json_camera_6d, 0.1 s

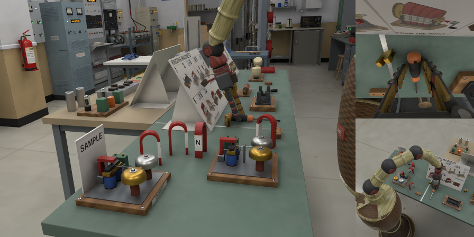R 239 -16 1233, 38 90 21, 23 -31 92, 43. Base. Camera 400, -5 -95 -31
{"arm": {"position": [0.239, -0.016, 1.233], "rotation": [-0.897, 0.301, 0.323, 0.227, -0.313, 0.922], "gripper": 0.043}, "base": [0.000, 0.000, 0.000]}

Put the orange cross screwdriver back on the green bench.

{"arm": {"position": [0.239, -0.017, 1.232], "rotation": [-0.898, 0.301, 0.323, 0.227, -0.313, 0.922], "gripper": 0.043}, "base": [0.000, 0.000, 0.000]}
